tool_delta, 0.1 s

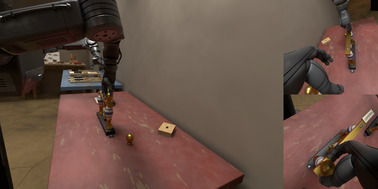R -143 196 655, 29 85 -44, -47 52 71, 44, tips 12 11 104, 20 67 106, 5 68 106, -8 34 55, -18 33 50. L -299 109 981, -14 95 -26, -87 0 49, 58, tips 12 -4 104, 20 -74 105, 5 -74 105, -8 -34 56, -18 -33 50. Camera 386, 2 27 96, 100 -7 0

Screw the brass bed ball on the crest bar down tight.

R501499500500465443501t500500500i500501500m500500500r500500500l501500499 L500500500500500500501t500500500i500500500m499500500r500500499l500501500
